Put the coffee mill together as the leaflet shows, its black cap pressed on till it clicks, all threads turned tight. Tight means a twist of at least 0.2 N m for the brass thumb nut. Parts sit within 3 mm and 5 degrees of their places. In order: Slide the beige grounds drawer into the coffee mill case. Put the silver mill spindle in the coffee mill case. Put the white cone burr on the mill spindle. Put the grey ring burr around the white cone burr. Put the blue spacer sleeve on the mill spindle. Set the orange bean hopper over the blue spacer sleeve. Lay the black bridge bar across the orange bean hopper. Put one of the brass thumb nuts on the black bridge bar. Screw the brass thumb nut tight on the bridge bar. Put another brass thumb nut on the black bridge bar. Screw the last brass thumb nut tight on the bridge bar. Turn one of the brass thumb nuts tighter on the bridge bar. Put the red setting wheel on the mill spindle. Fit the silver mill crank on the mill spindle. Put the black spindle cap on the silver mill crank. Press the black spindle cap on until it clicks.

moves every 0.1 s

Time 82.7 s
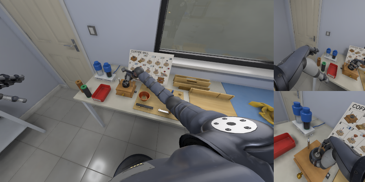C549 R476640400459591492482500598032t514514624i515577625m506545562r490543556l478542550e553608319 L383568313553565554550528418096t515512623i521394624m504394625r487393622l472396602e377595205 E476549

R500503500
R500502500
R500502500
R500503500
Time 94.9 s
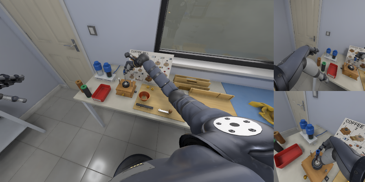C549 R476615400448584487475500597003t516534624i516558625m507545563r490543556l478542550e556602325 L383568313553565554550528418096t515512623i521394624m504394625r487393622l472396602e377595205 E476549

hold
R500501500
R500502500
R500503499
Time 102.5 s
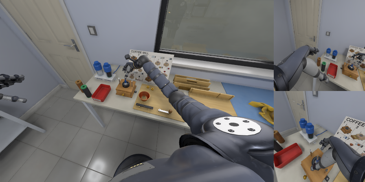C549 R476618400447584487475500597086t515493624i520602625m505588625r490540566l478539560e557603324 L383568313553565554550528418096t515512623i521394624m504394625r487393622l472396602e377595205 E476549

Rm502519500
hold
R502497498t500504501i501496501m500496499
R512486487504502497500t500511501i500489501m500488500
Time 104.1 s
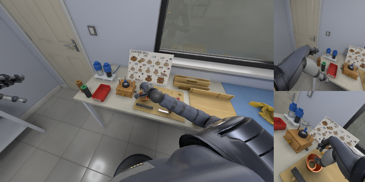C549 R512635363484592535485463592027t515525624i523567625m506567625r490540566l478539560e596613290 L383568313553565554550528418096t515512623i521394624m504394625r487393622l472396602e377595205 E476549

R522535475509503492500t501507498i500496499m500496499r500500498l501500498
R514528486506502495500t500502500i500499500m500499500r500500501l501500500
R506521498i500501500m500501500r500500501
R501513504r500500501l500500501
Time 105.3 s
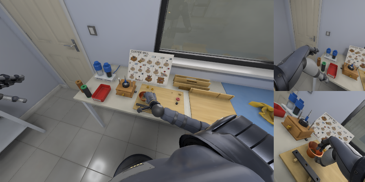C549 R519649358492590543485456589024t515527625i524566625m506566625r490540566l479539560e599616278 L383568313553565554550528418096t515512623i521394624m504394625r487393622l472396602e377595205 E476549

R500507504
R499513507
R499514507
R499513506t500504500i500496500m500496500e496502503
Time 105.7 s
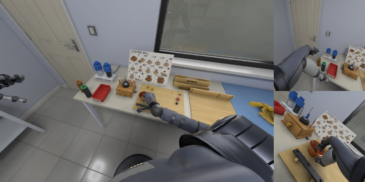C549 R519654361492590543485456589024t515528625i523566625m506566625r490540566l479539560e597617278 L383568313553565554550528418096t515512623i521394624m504394625r487393622l472396602e377595205 E476549

R499512506t500505499i500498500m500499500
R500511506t501513497i499495499m500495499r500500498l500500498
R500508504t500503500i500499500m500499500r499500500l501500500
R500505502t501509498i500495499m500495499r500500498l500500499
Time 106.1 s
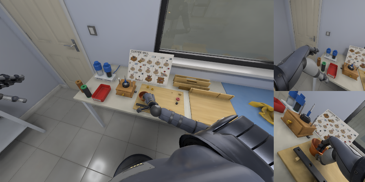C549 R518658363492590543485456589011t516536623i523562625m506562625r490540565l479539559e596618279 L383568313553565554550528418096t515512623i521394624m504394625r487393622l472396602e377595205 E476549

R500503501t500498501i501500500m500499500r500500501l500500501
Rt499495501m500500501
Ri500502501m500502501
Rt499501501i500498501m500497501
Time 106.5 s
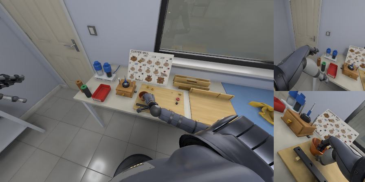C549 R518659363492590543485456589015t515532624i524562625m506562625r490540566l479539559e595618279 L383568313553565554550528418096t515512623i521394624m504394625r487393622l472396602e377595205 E476549

Ri500496500m500495500
Rt500505500i500495500m500495500
Rt500505500i500494500m500494500
Rt500505500m500495500
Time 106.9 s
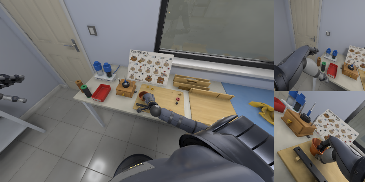C549 R518659363492590543485456589003t515538625i524557626m506556626r490540566l479539559e595618279 L383568313553565554550528418096t515512623i521394624m504394625r487393622l472396602e377595205 E476549

Rt500505500i500494500m500497500
Rt501504498i499497499m500497498
Rt502514495i498493497m499493496r500500498l500500498
Rt503522490i497489495m499489494r500500497l501500497
Rt502518493i498492497m499491496
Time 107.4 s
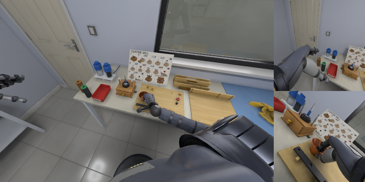C549 R518659363492590543485456589000t515540624i523554625m506554625r490540564l478539558e596618279 L383568313553565554550528418096t515512623i521394624m504394625r487393622l472396602e377595205 E476549

Rt502518493i498492497r500500497l501501497
Rr500500497
Rl500500498
Rr500500497l500500498
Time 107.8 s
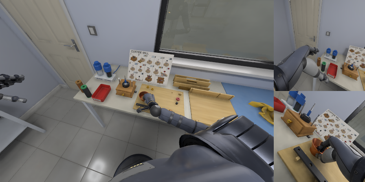C549 R518659363492590543485456589000t515540624i523554626m506554625r490540561l479540555e596618279 L383568313553565554550528418096t515512623i521394624m504394625r487393622l472396602e377595205 E476549

hold
Rr500501497l500501498
hold
R500498500
R499489500r500501498l500501498
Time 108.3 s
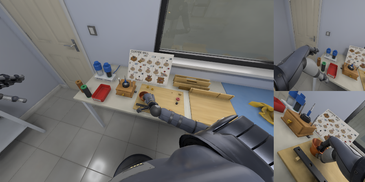C549 R518658363492590543485456589000t515540624i523555626m506554625r490541558l478541552e596618279 L383568313553565554550528418096t515512623i521394624m504394625r487393622l472396602e377595205 E476549

R498478501
R493470505502499500500
R486465510503497500500i499490496m500491495r499502499
R480461515504496501500t502519492i499489495m500489494e491497523
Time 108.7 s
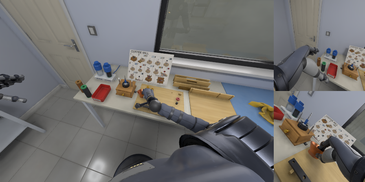C549 R514645366491589545483454587000t515541624i523555626m507555626r490542556l478541551e595617283 L383568313553565554550528418096t515512623i521394624m504394625r487393622l472396602e377595205 E476549

R476460517505495502500t502521491i498488495m499488494e488497526
R475460517505495502500t503524489i497487494m498487492e485497526
R475460517505495502500i497488495m498486492e483497525
R474460517505495502500e481496525
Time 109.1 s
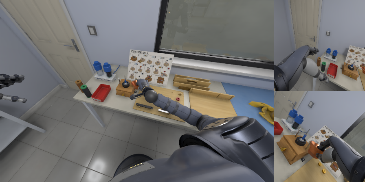C549 R503627374485585551478447582000t514541624i524554625m507555626r490543556l478542551e589616295 L383568313553565554550528418096t515512623i521394624m504394625r487393622l472396602e377595205 E476549

R474460518505495502500e480495526
R475460518505495502500e480493526
R475461518506495502500
R473462519506494502500
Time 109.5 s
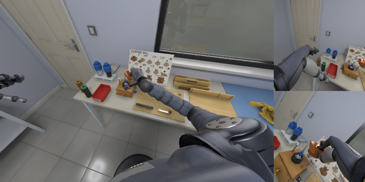C549 R491610382479580556473440576000t515541624i524554625m508555626r490543556l478542551e580613306 L383568313553565554550528418096t515512623i521394624m504394625r487393622l472396602e377595205 E476549

R472469519506493502500
R474491518506494502500
R479515516505496502500
R487527509
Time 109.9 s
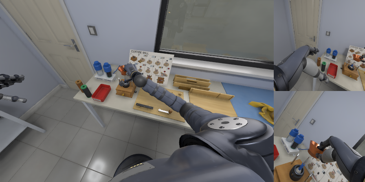C549 R480609390473576559469435569000t515541624i524554625m508555626r490543556l478542551e571612311 L383568313553565554550528418096t515512623i521394624m504394625r487393622l472396602e377595205 E476549

R495529503501499501500
R500528500e501508490
R501528499
R501528499
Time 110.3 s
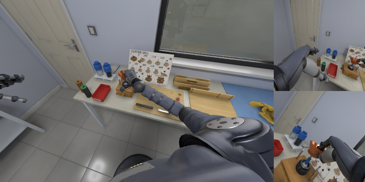C549 R480621391472575559469434569000t515541624i524554625m508555626r490543556l478542551e570616307 L383568313553565554550528418096t515512623i521394624m504394625r487393622l472396602e377595205 E476549

R500527500
R500525500
R500522499
R501515499
